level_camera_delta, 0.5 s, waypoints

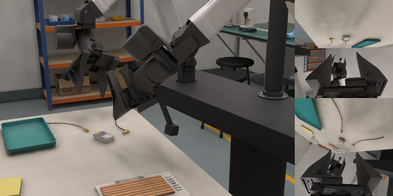R -170 314 1119, 28 62 -73, 74 34 58, 75. L -52 316 932, -57 56 60, -73 0 -68, 75. Camera 410, -1 29 96, 100 2 0

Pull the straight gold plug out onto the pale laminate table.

done
